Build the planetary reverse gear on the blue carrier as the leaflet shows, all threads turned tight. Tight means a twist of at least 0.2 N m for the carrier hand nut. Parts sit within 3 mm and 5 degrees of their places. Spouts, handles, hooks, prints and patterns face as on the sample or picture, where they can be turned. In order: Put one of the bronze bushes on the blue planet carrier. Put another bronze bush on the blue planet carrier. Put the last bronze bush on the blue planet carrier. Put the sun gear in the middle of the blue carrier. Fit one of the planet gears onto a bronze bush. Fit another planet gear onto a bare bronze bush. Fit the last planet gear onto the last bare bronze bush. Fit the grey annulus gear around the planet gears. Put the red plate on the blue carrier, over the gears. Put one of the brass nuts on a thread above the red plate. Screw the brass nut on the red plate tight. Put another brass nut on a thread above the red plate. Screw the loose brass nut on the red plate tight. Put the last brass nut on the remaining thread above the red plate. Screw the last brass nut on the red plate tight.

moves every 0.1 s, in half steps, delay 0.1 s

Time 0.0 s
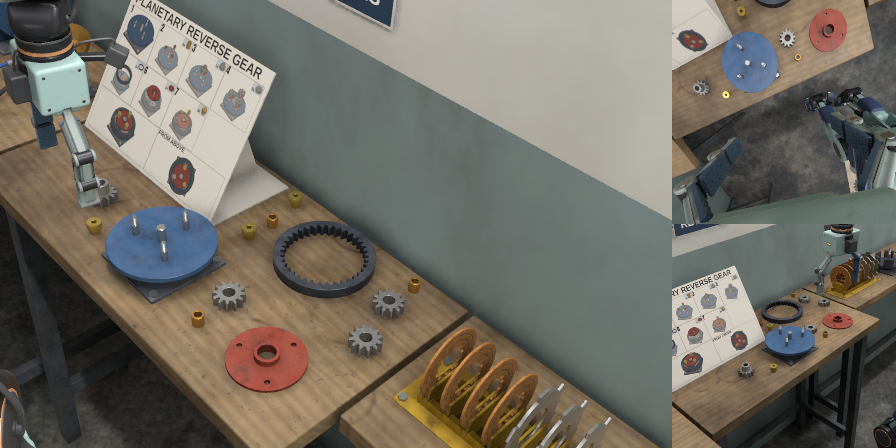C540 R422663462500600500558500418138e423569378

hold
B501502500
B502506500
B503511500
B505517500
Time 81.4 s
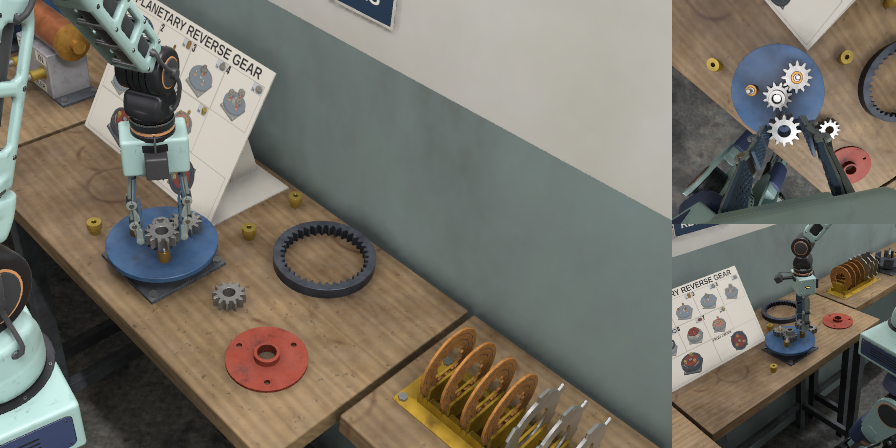C540 R446706488500600500597500525052e428572431

R500508500500502500500
R500510500
R500510500
R500510500
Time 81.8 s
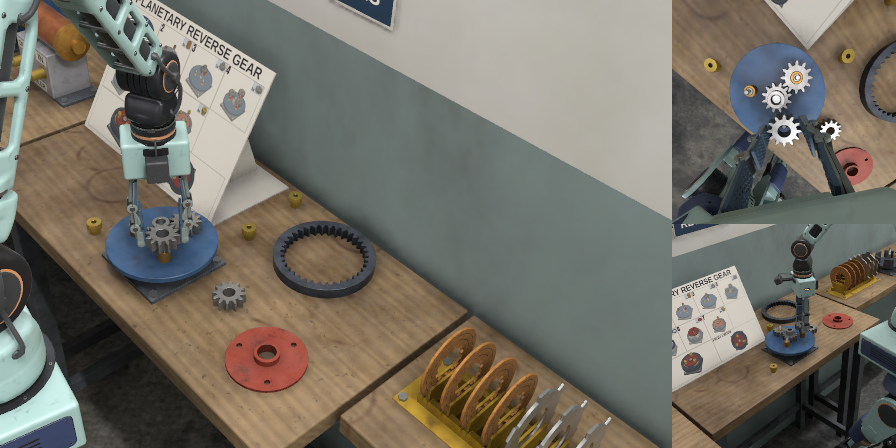C540 R446708488500600500597500524052e428573433

R500508500
R500508500
R500508500
R500506500
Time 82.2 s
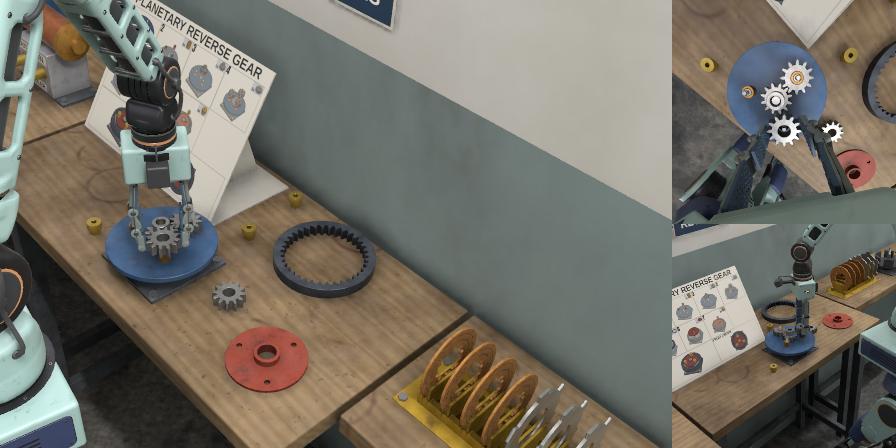C540 R446710488500600500597500524052e429573435

R500504500
R498504499
R498508499
R501510498
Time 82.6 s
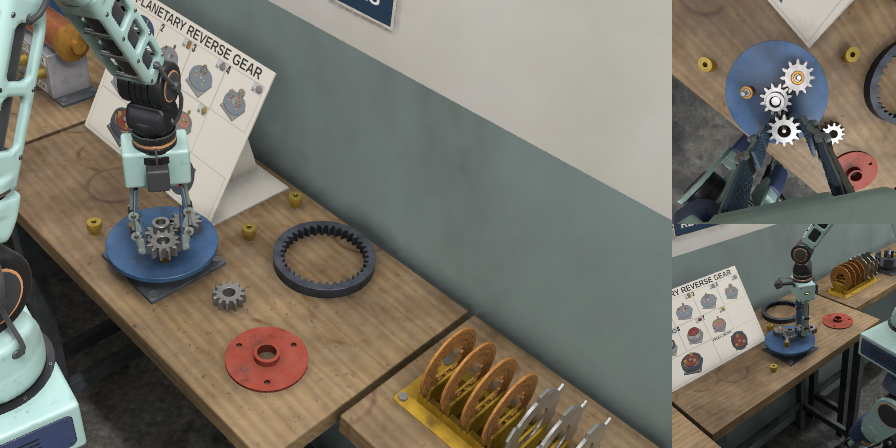C540 R446712488500600500597500524052e430574436

R501508498
R500508500
R500508500
R500510500
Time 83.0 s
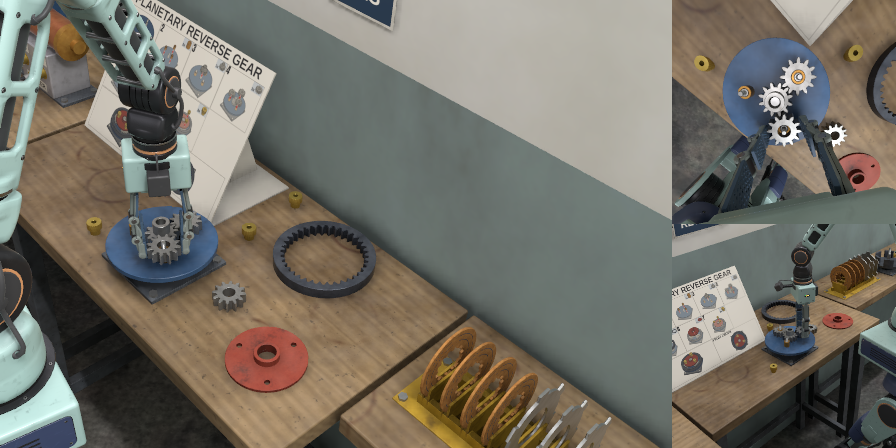C540 R446714488500600500597500524052e431575437

R500510500
R500508500
R500506500
hold
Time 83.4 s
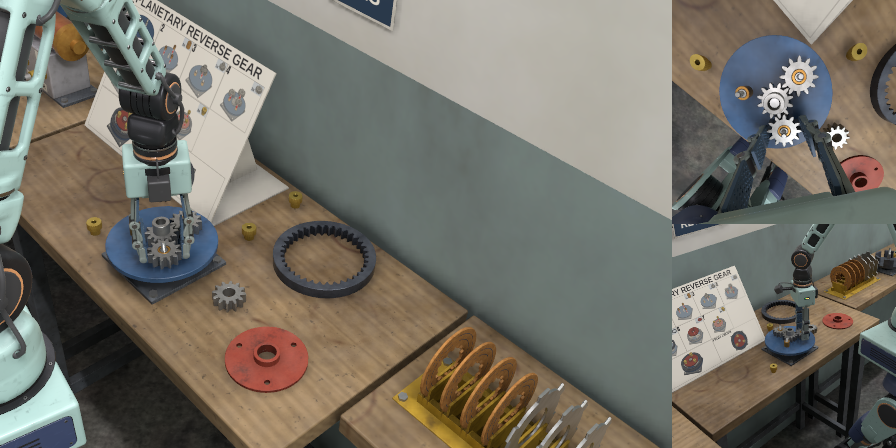C540 R446717488500600500597500524052e431575439

hold
R500502500500500500513
hold
hold
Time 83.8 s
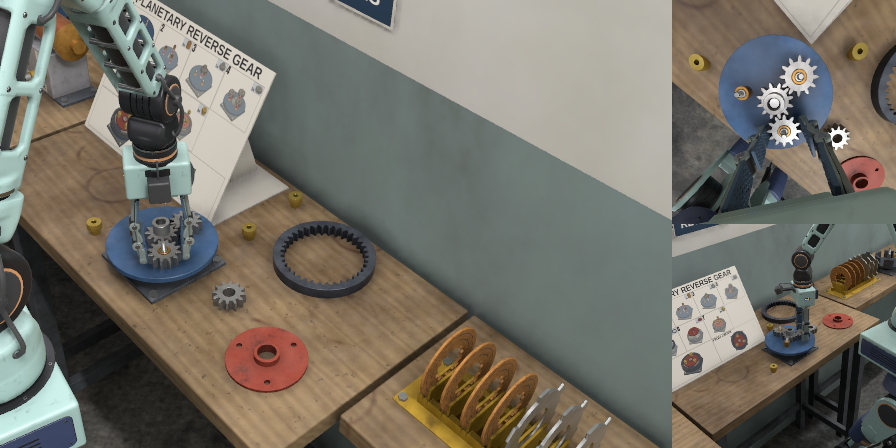C540 R446717488500600500597500524055e431576439

hold
R500498500
R500488500
R500476500
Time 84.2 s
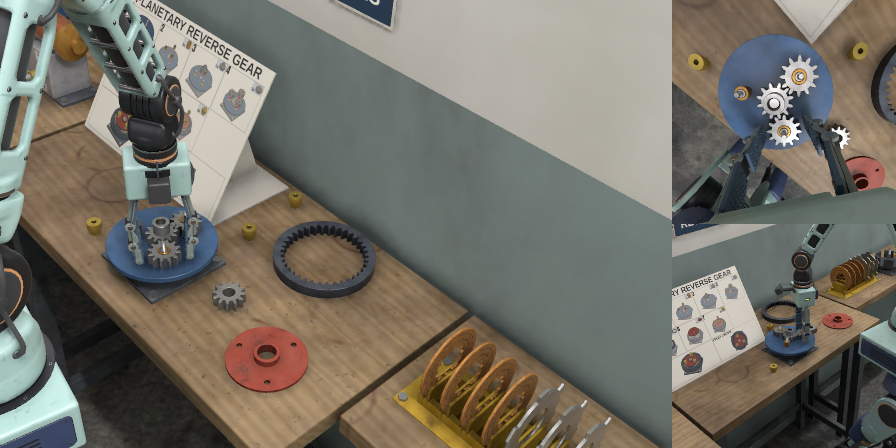C540 R446716488500600500597500524066e431575438

R500458500
R504444498500506500506
R524450491498530499500
R546464482496558499500
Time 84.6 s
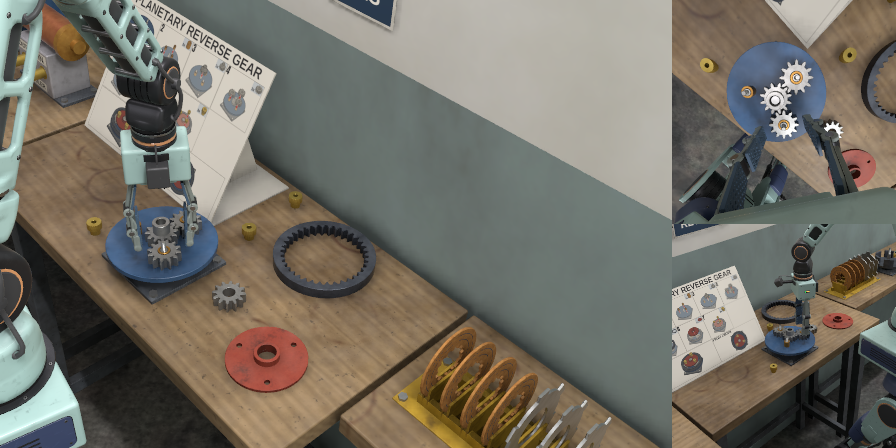C540 R447707488500600500598499520072e427572431

R565482476494582501500
R573496472493598502500
R576506471493604502500
R573516472495604504500
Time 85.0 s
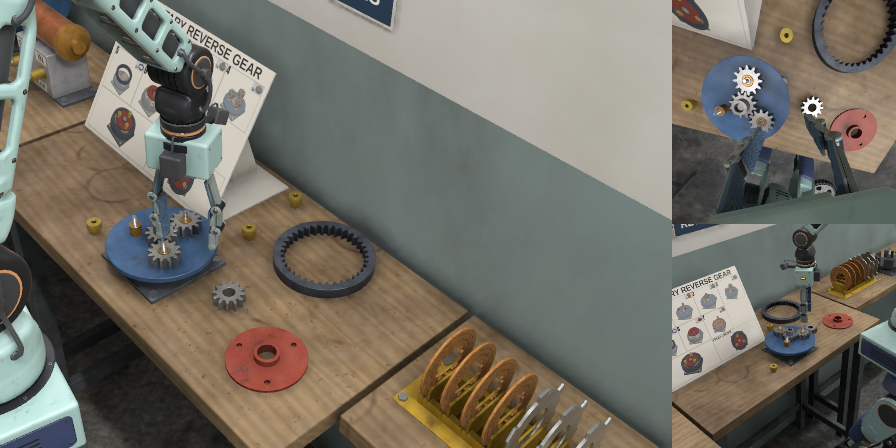C540 R461703482498600496590500456072e431573432

R561532475495598504500
R545544483495590504500
R523550492498568503500
R508548496499544502500
